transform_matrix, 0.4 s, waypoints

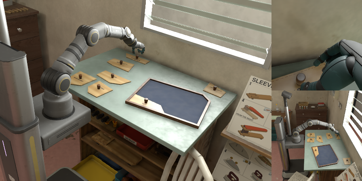R 726 34 922, 35 33 -88, 68 -73 0, 24, tips 13 14 105, 13 65 106, 5 37 62. Base. Camera -567 -847 1588, 71 48 -52, 60 -80 8
matrix: 0.641 0.681 0.354 0.726 0.596 -0.732 0.330 0.034 0.484 -0.001 -0.875 0.922; gripper: 0.024; thumb: 0.013 0.014 0.105; index: 0.013 0.065 0.106; middle: 0.005 0.037 0.062
base: 0.000 0.000 0.000

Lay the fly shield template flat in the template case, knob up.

matrix: 0.637 0.684 0.356 0.727 0.597 -0.730 0.333 0.034 0.487 0.000 -0.873 0.920; middle: 0.006 0.037 0.062
